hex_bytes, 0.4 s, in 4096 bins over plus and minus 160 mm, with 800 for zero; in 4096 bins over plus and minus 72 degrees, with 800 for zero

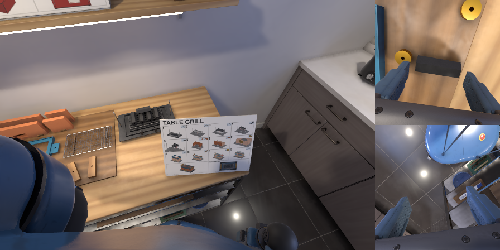R 242 749 16, 0 100 0, -97 0 23, 94. L -757 757 222, 0 100 0, 30 0 -95, 92. Base. Camera 1679, 0 81 59, 100 0 0

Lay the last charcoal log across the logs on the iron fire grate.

8008008008008008000007FD7FE87B800800800060800800800
